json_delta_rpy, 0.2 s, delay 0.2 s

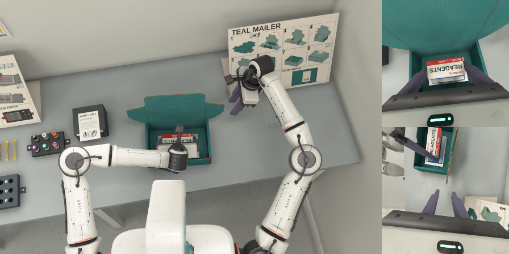R 575 -231 177, -3 23 -97, 100 1 -3, 40. L 490 -23 80, 54 0 -84, 1 -100 0, 114. Base. Camera -2 -46 1427, 38 -2 -93, -6 -100 0

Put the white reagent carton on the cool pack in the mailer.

{"left": {"position": {"x": 0.0, "y": 0.2, "z": -1.3}, "grip": 1.00}}
